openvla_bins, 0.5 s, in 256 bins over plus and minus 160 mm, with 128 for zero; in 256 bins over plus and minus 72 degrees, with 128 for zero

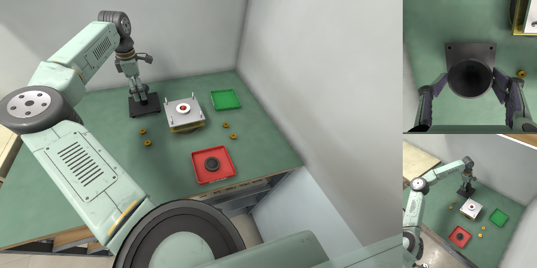R -263 -185 691, 0 61 79, 31 75 -58, 90. Base. Head -15 52. Camera 519, 0 -62 -79

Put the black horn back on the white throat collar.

129 125 125 128 128 128 157 128 128 128 128 128
